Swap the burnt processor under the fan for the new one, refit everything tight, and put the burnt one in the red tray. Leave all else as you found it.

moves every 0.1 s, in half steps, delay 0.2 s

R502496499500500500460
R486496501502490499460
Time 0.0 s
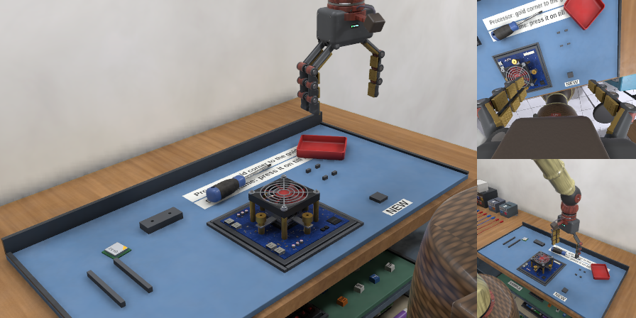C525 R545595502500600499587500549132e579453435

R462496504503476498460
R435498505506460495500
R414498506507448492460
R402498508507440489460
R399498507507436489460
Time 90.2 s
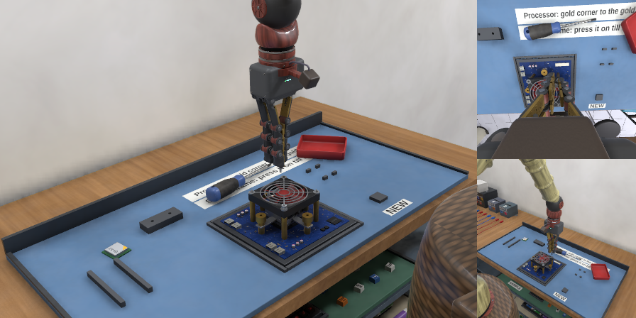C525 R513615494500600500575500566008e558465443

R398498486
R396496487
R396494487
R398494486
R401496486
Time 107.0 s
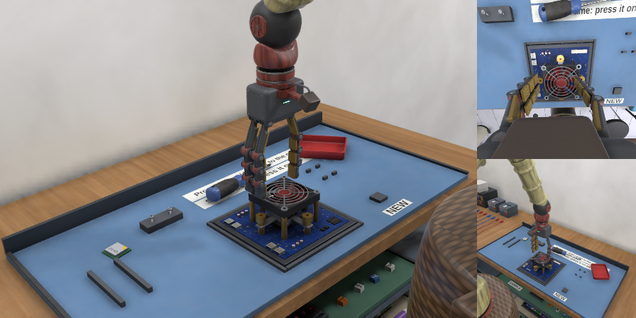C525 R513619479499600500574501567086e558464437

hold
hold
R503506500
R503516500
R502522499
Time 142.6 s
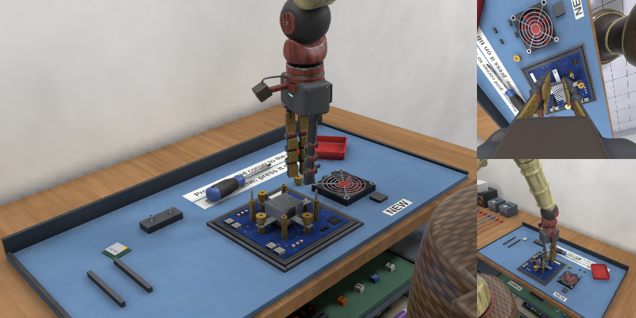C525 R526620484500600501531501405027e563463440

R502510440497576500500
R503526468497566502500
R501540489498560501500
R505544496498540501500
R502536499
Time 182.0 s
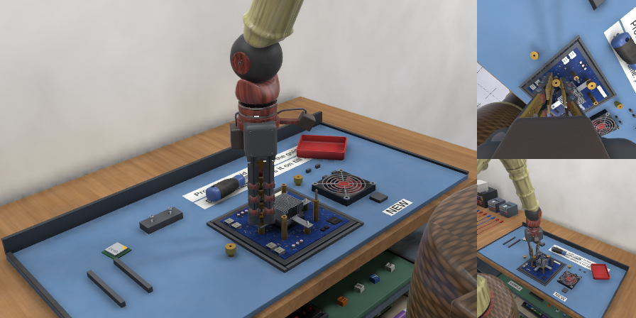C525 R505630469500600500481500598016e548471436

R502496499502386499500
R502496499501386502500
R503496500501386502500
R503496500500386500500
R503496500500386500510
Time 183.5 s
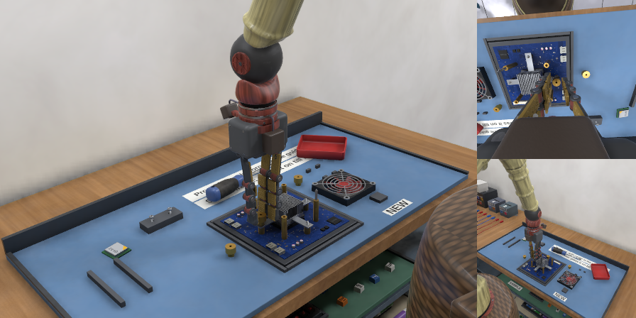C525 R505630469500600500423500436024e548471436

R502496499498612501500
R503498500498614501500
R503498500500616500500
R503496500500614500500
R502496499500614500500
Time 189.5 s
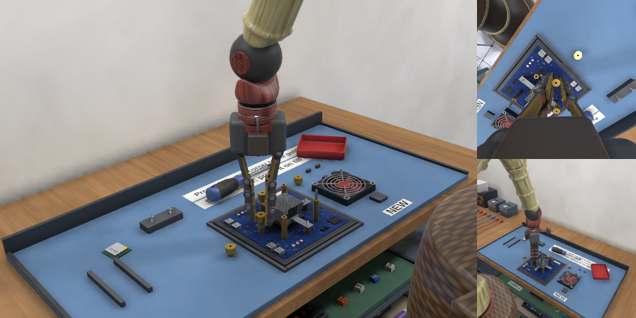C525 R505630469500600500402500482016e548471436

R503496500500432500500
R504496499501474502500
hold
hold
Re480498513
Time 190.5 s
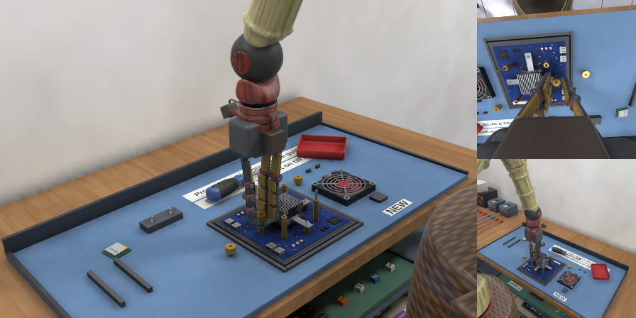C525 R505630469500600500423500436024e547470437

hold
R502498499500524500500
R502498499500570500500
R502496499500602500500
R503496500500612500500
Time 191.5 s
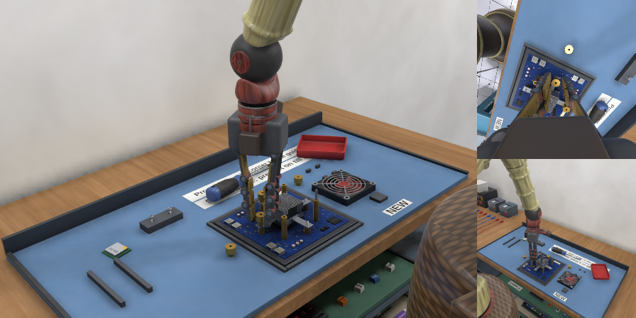C525 R505630469500600500410500544024e547470437

R504496499500614500500
R504498499498614501500
R502496499498614501500
R503496500500614500484
R503496500500614500500
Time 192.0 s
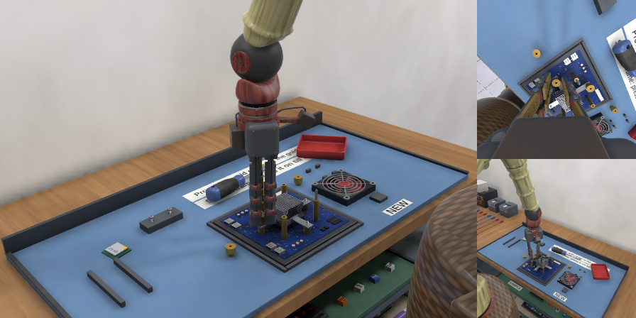C525 R505630469500600500493500600024e547470437

R503498498500590500500
R503498498500544500500
R503496498500512500500
hold
hold
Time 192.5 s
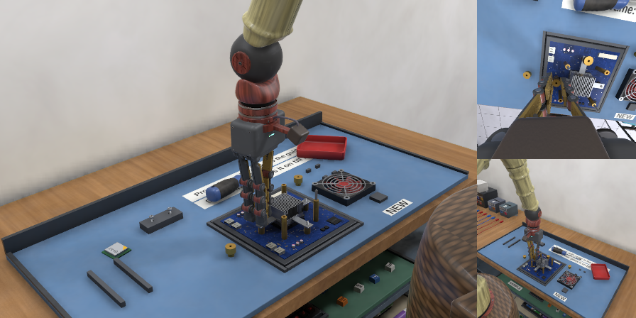C525 R505630469500600500561500580017e547470437

hold
hold
R503496500500454500500
R503496500500406500500
R502496499500388500500
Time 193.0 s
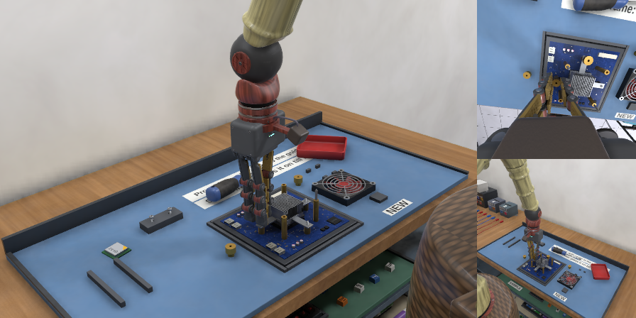C525 R505630469500600500558500581016e547470437

R502496499500386500500
R503496500500386500500
R503496500500386500500
R503496500500386500500
R503496500503386500500
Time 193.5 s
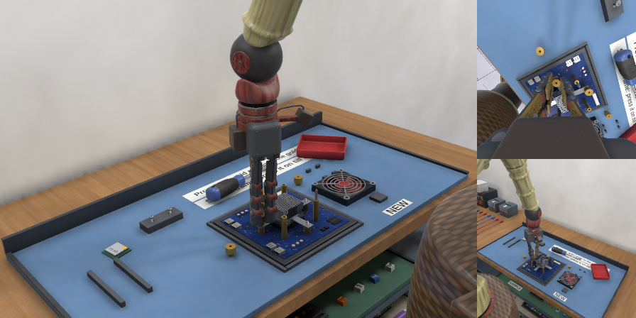C525 R505630469500600500461500592016e547470437

R503496500503386500500
R503496500502386499500
R503496500500386500500
R503496500500386500500
R502496499501386502500
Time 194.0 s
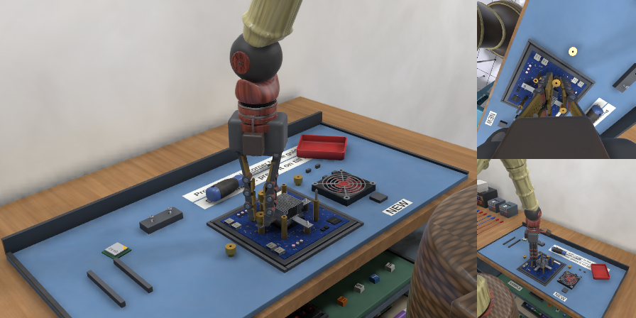C525 R505630469500600500401500513016e547470437

R502496499503392500500
R503496500503432500500
R503496500500474500500
hold
hold
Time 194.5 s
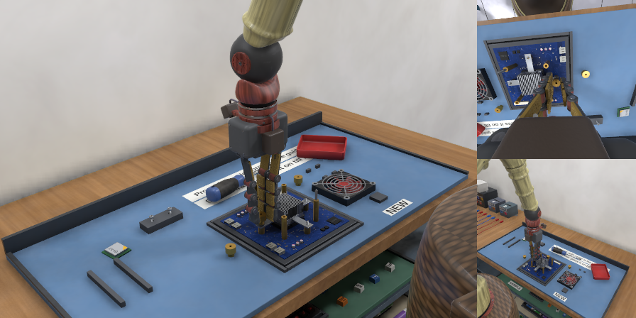C525 R505630469500600500423500436016e547470436

R502494499
R502490499
R503490500
hold
hold
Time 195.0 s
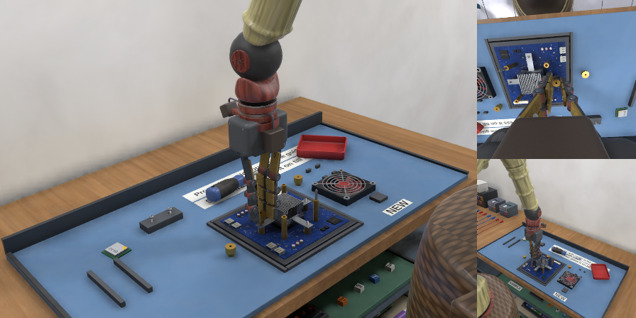C525 R505629469500600500424500436016e548470436

hold
R502490499
R502480499500506500500
R502458499500538500500
R502442499500572500500
R493446508500586500500
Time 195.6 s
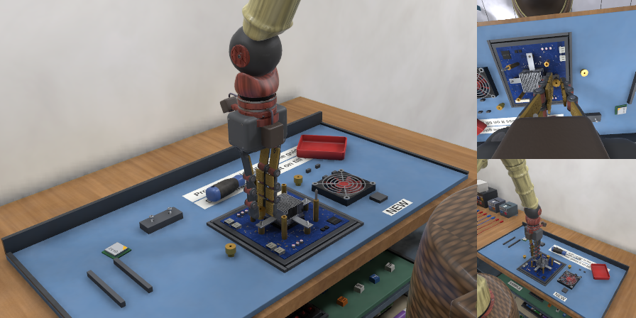C525 R505627469500600500421500439016e549469436

R479464519500586500500
R460482534498592501500
R443492544498602501500
R438498548500610500500
R438498548500612500500
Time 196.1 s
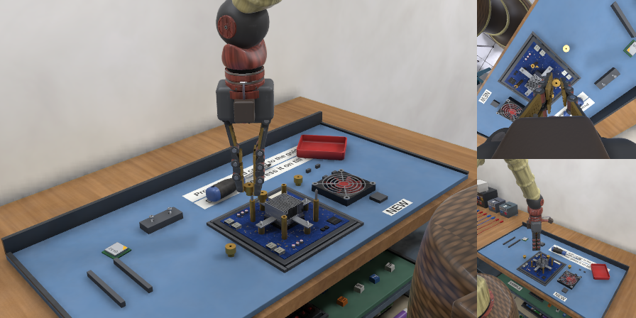C525 R499617474500600500401500515016e551465434

R438496548501612502500
R443498544501610502500
R455512537501608502500
R468530527501606502500
R484552515501608502500
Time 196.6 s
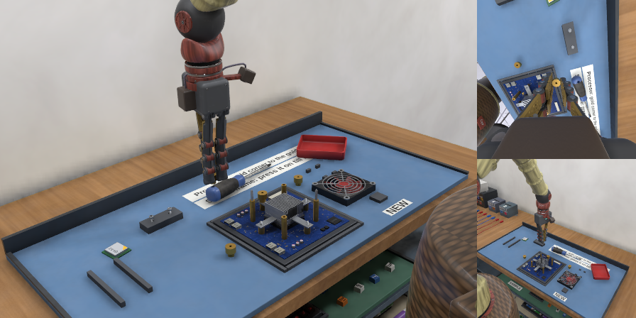C525 R482618487501600499461501592016e541473441

R495566504501608502500
R503566498501596502500
R503554498501578502500
R503536498501546502500
R504520499501518502500
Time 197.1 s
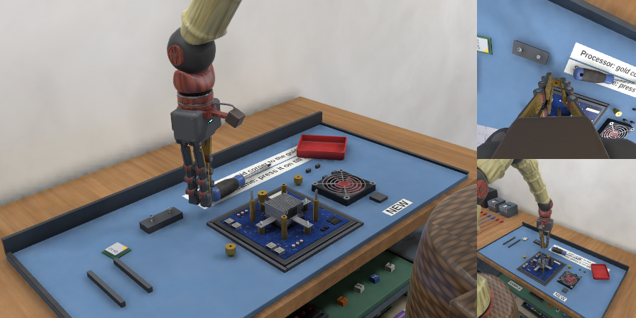C525 R478634490501600500550500587016e534483447

R504508499
hold
hold
R502500499500500500511
hold
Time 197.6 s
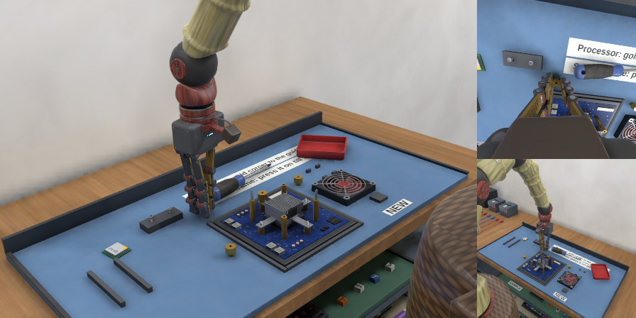C525 R478638490500600500562500579016e532487449

hold
hold
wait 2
R504494499
hold
hold
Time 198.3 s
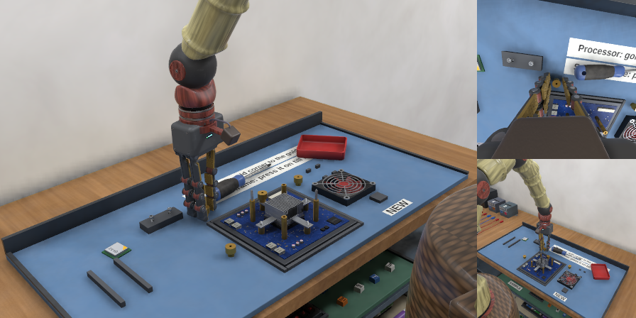C525 R478639490500600500562500579027e531487449

hold
R502484499
R502470499498506501500
R502454499498542501500
R504444499500582500500
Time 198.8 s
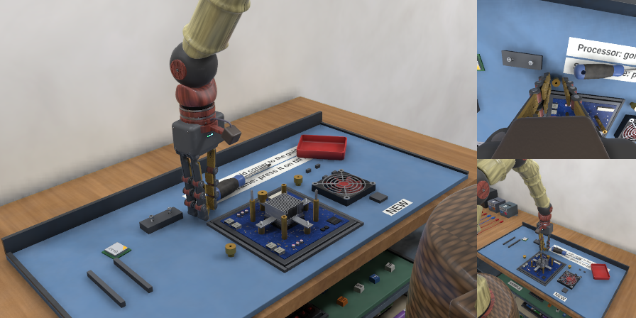C525 R479638490500600500562500579027e532486449

R504438499500602500500
R509442498500606500500
R520454500498608501500
R533466500498608501500
R547480499497608500500
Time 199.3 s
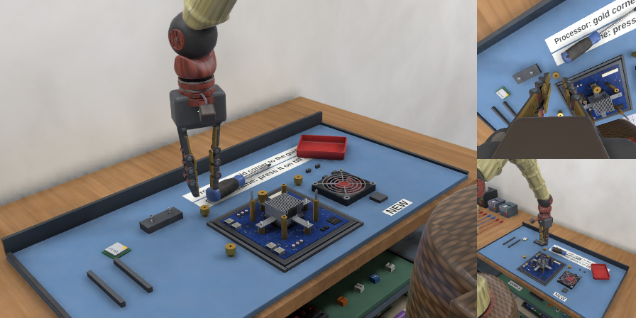C525 R479624490500600500598500522027e537478445

R556490500499606498500
R560496499500606500500
R562496498500606500500
R564496498500608500500
R562498498500606500500
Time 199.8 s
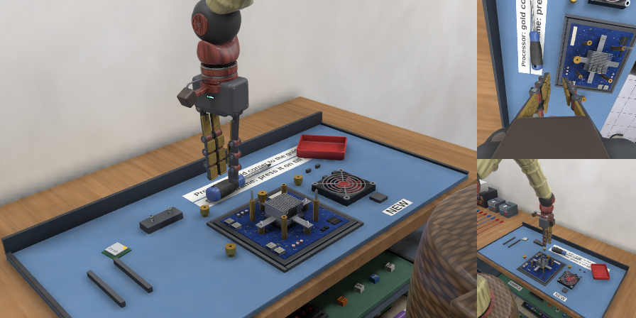C525 R491620490500600500572500431027e545472443

R553504499500604500500
R543512500500600500500
R527528499500596500500
R512540499500588500500
R504542499500556500500
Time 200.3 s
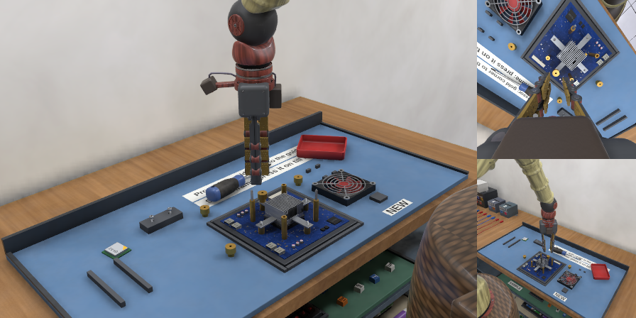C525 R505621490500600500485500401027e552469443

R502534499
R502518499
R503504498500500500500
hold
hold
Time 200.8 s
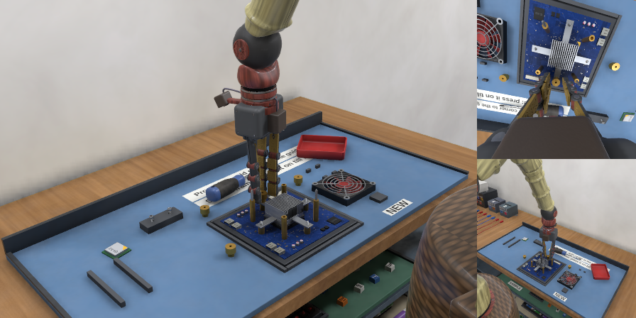C525 R506631489500600500446500416027e548475447

R503494500500500500481
R504494502
hold
hold
hold
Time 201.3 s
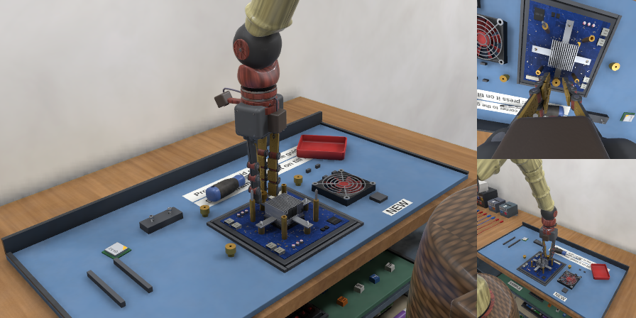C525 R506631490501600500446500416027e548474447

hold
hold
hold
R503496500500452500500
R503496500500406500500
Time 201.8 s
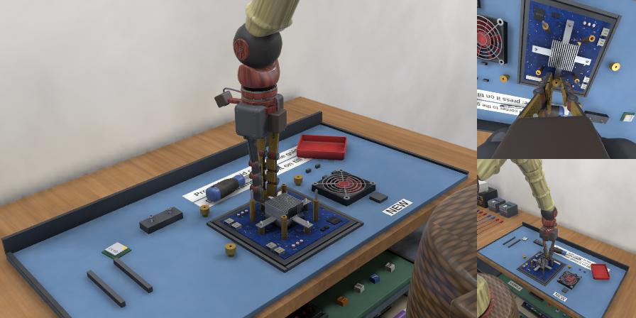C525 R506631490500600500446500416017e548474447

R503496500500386500500
R503496500500386500500
R503496500501386502500
R503496500501384502500
R503496500502384499500
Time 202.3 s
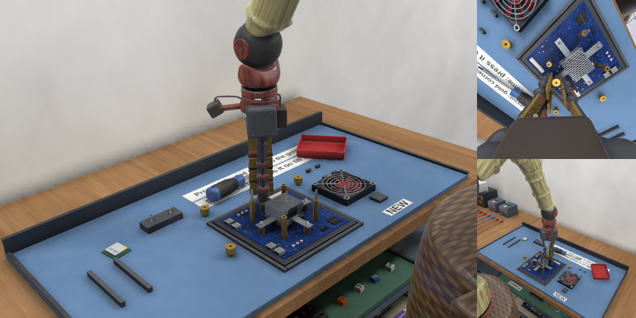C525 R506631490500600500516500401016e548475447

R503496500502384499500
R503496500500384500500
R504496502500386500500
R503496500500386500500
R503496500503386500500
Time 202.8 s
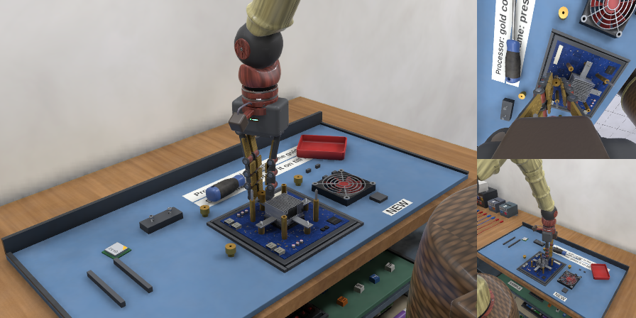C525 R506631490500600500594500465016e549474447

R501496502503386500500
R501496502502386499500
R501496502500384500500
R501496502502384499500
R501496502502386499500
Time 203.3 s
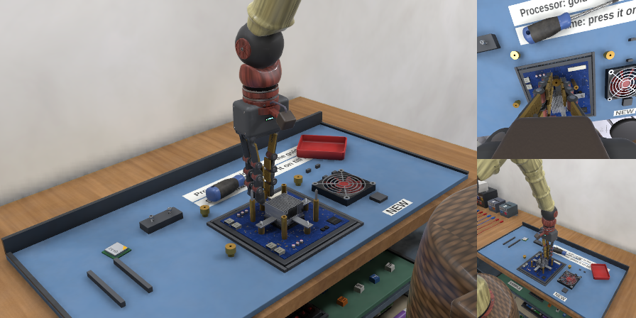C525 R507631490500600500578500563016e549474447

R501496502502386499500
R501496502501386502500
R503496500501386502500
R502496499503386500500
R502496499503386500500
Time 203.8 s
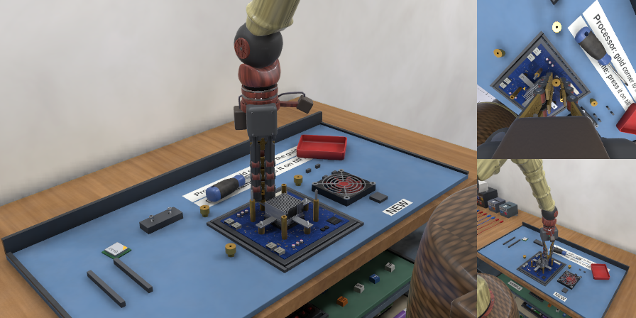C525 R506631490500600499484501599016e549475448

R502496499503386500500
R503496500500386500500
R503496500500384500500
R503496500501384502510
R502496499503386500508
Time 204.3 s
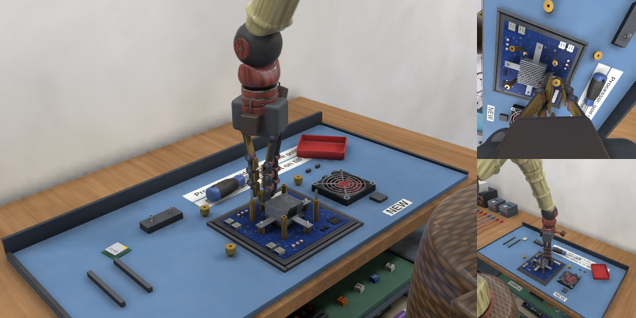C525 R506631490500600499407500536016e549475447

R502496499503394500500
R503496500500432500500
R503496500500474500500
hold
hold
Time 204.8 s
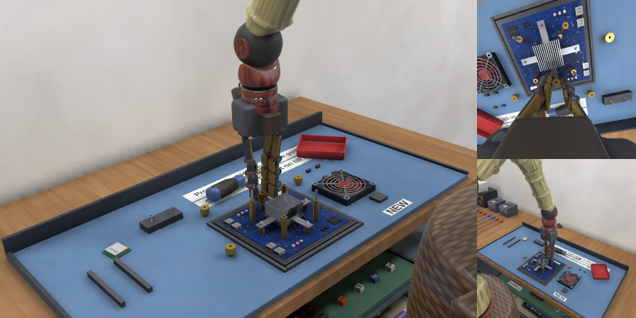C525 R506630490500600500415500448024e549475447

hold
hold
R502498499500546500500
R502498499498594501500
R502496499498614501500
R503496500500614500500
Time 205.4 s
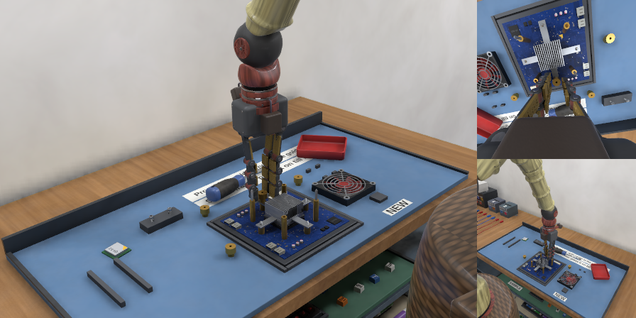C525 R506631490500600500410500457024e549475447

R503496500500614500500
R503498500500614500500
R503496500500614500500
R503496500500614500500
R503496500501614502500
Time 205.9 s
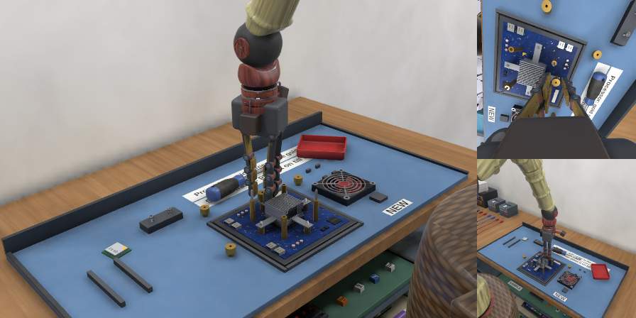C525 R506631490500600500417500556024e549475447

R503498500500614503500
R504496499498614501500
R504496499498614501500
R503496498500614500500
R503498498500614500500
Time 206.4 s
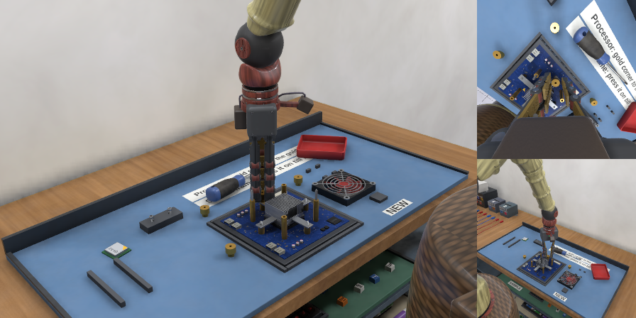C525 R506631490500600500507500600024e549475447

R503498498498614501500
R503498498498614501500
R504496499498614501500
R502496499500614500500
R502496499500614500500
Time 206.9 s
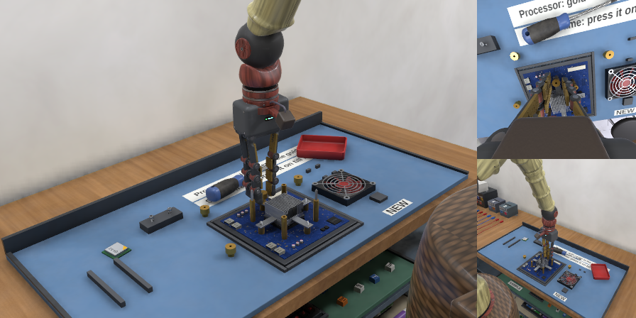C525 R507631490500600500590500544024e549475447

R502496499500614500500
R502496499498614501500
R503496498500614503500
R503498498501614502500
R502498499500614500500
